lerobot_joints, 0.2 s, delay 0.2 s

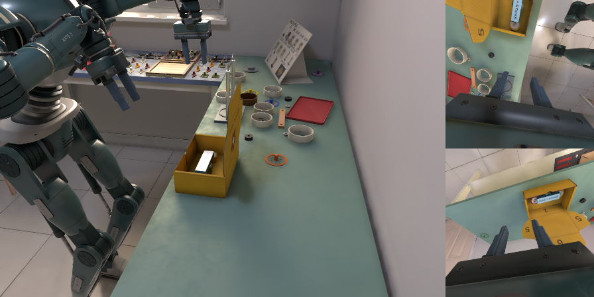R joints 87 48 -75 142 73 -101 90, 357 -151 1057, 44 0 -90, 0 100 0, 50. L joints 104 48 -93 112 -82 92 -26, 431 189 1063, 7 1 -100, -100 -1 -7, 46. Torso joints 423. Base. Camera 773 -913 1415, -19 84 -51, 98 22 0
{"right_j1.pos": 87.2, "right_j2.pos": 48.1, "right_j3.pos": -75.0, "right_j4.pos": 142.4, "right_j5.pos": 72.9, "right_j6.pos": -100.6, "right_j7.pos": 90.1, "right_grip.pos": 45, "left_j1.pos": 104.1, "left_j2.pos": 48.3, "left_j3.pos": -93.4, "left_j4.pos": 111.6, "left_j5.pos": -82.4, "left_j6.pos": 91.6, "left_j7.pos": -26.4, "left_grip.pos": 42, "t1.pos": 422.8, "forward.pos": 0.0, "left.pos": 0.0, "turn_left.pos": 0.0}

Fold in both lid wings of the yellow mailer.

{"right_j1.pos": 87.7, "right_j2.pos": 48.0, "right_j3.pos": -74.5, "right_j4.pos": 142.2, "right_j5.pos": 73.7, "right_j6.pos": -100.8, "right_j7.pos": 90.0, "right_grip.pos": 45, "left_j1.pos": 104.4, "left_j2.pos": 48.2, "left_j3.pos": -93.2, "left_j4.pos": 111.4, "left_j5.pos": -81.9, "left_j6.pos": 92.0, "left_j7.pos": -26.5, "left_grip.pos": 42, "t1.pos": 402.7, "forward.pos": 0.1, "left.pos": -0.1, "turn_left.pos": 0.0}
